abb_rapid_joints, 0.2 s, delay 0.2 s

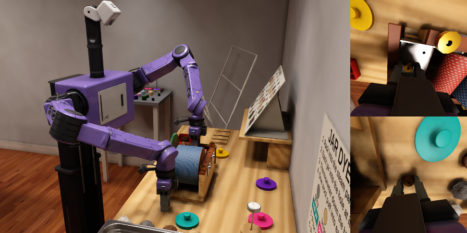R joints 101 45 57 102 -65 -76 55, 491 -205 16, 0 0 -100, 35 -94 0, 32. L joints 126 28 41 109 -46 -65 86, 467 140 92, -1 0 -100, 18 -98 0, 32. Torso joints 786. Base. Camera 960 -1078 695, -42 85 -32, 90 44 0
T_ROB_R: MoveAbsJ [101.3,44.8,57.1,102.1,-65.4,-75.9,55.1], vmax, fine, tool0;
T_ROB_R: g_MoveTo 32.0;
T_ROB_L: MoveAbsJ [126.2,28.4,41.2,108.6,-46.1,-65.2,86.2], vmax, fine, tool0;
T_ROB_L: g_MoveTo 32.0;
Set_torso [785.7];
Set_base [0.0,0.0,0.0];

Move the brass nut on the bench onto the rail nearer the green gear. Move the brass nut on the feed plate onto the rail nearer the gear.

T_ROB_R: MoveAbsJ [101.3,44.8,57.1,102.1,-65.4,-75.9,55.2], vmax, fine, tool0;
T_ROB_R: g_MoveTo 0.0;
T_ROB_L: MoveAbsJ [126.2,28.4,41.1,108.7,-46.3,-65.0,86.2], vmax, fine, tool0;
T_ROB_L: g_MoveTo 0.0;
